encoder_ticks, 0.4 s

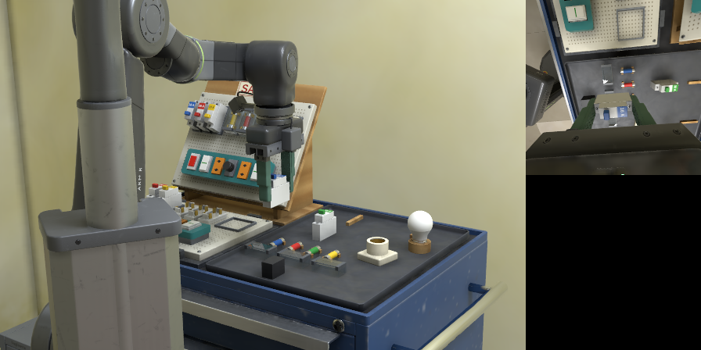R joints 45 23 76 0 81 -78, 345 -381 130, 0 -1 -100, 54 -84 0, 57. Torso joints 421. Base. Camera -986 140 547, 90 -34 -26, -36 -93 -2
2562,2308,2910,2045,2972,1160,57,421,0,0,2048

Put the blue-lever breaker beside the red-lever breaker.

2437,2333,2858,2048,2999,1285,47,421,0,0,2048
